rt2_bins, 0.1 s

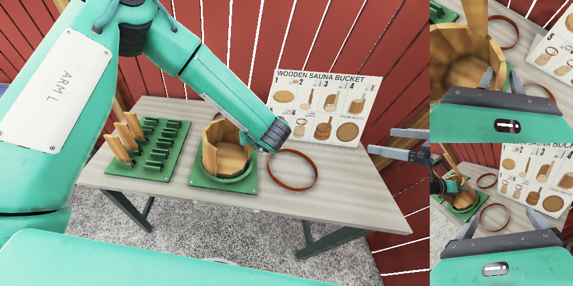R 496 -388 1064, 64 55 -54, 64 -77 -1, 110. L 582 -48 945, 68 17 -72, 30 -95 6, 38. Base. Camera 131 10 1388, 66 10 -74, 15 -99 0

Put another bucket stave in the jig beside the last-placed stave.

0 128 128 128 128 128 128 0 127 128 129 128 128 128 168 128 128 128
